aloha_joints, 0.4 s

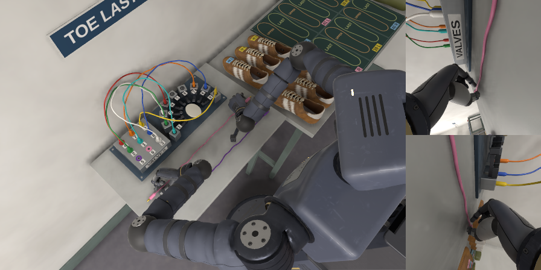R joints 74 24 -128 97 21 -96 79, 503 -249 14, 6 -78 -62, 100 8 0, 4, tips 15 33 124, 16 60 125, 6 44 74, -10 40 66, -21 39 60. L joints 56 35 -106 101 7 -106 69, 462 286 14, -5 79 -62, -100 -7 0, 4, tips 15 -33 124, 16 -61 125, 7 -43 75, -10 -40 66, -22 -39 59. Torso joints 775. Base. Camera 110 329 1056, 35 -29 -89, -69 -73 -3
[0.972, 0.615, -1.844, 1.762, 0.126, -1.855, 1.200, 0.04, 0.015, -0.033, 0.124, 0.016, -0.061, 0.125, 0.007, -0.043, 0.075, -0.010, -0.040, 0.066, -0.022, -0.039, 0.059, 1.283, 0.414, -2.242, 1.686, 0.373, -1.668, 1.387, 0.04, 0.015, 0.033, 0.124, 0.016, 0.060, 0.125, 0.006, 0.044, 0.074, -0.010, 0.040, 0.066, -0.021, 0.039, 0.060, 0.775, 0.000, 0.000, 0.000]

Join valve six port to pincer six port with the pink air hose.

[0.971, 0.617, -1.844, 1.757, 0.124, -1.848, 1.201, 0.00, 0.015, -0.037, 0.124, 0.016, -0.056, 0.125, 0.007, -0.043, 0.075, -0.010, -0.040, 0.066, -0.021, -0.039, 0.059, 1.273, 0.423, -2.234, 1.683, 0.360, -1.666, 1.381, 0.00, 0.015, 0.037, 0.124, 0.016, 0.056, 0.125, 0.006, 0.044, 0.073, -0.010, 0.041, 0.066, -0.021, 0.039, 0.060, 0.775, 0.000, 0.000, 0.000]
